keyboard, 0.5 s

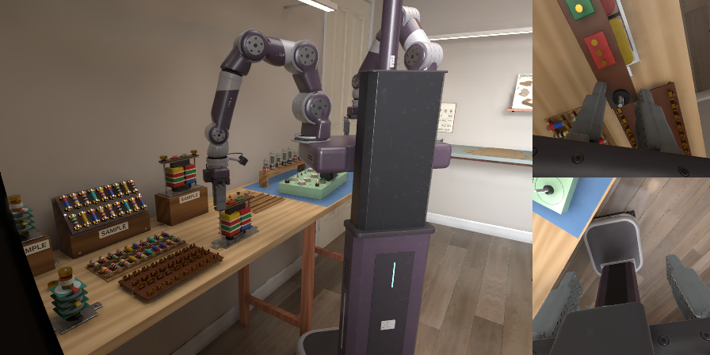R 394 195 1427, 0 100 0, 99 0 15, 94. L -149 353 1004, 0 100 0, 37 0 -93, 33. Base. Camera 498, 0 26 97, 100 0 0

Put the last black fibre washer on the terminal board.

L> r14
